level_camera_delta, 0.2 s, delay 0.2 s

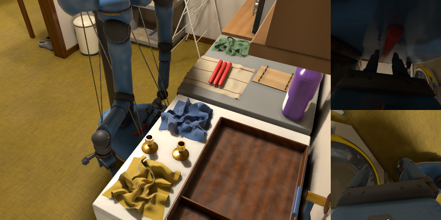R -267 1083 772, 0 100 0, -68 0 73, 94. L -122 1310 1315, -47 73 -50, 72 0 -69, 38. Base. Camera 1610, 0 67 74, 100 0 0

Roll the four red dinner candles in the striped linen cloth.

R500500500 L483506482492500507500 B500500500
